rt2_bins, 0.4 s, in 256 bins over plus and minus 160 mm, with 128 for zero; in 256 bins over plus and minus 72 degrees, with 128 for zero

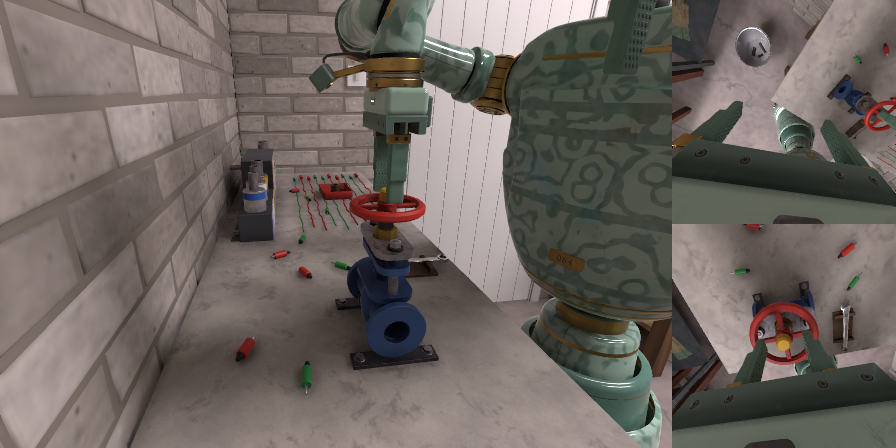R 497 -69 218, 1 0 -100, -35 -94 0, 50. L 513 231 356, 0 0 -100, 0 -100 0, 110. Base. Camera 771 288 334, -45 -82 -35, -88 48 0

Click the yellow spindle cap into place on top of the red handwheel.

0 124 127 157 128 128 128 140 128 128 128 128 128 128 0 128 128 128
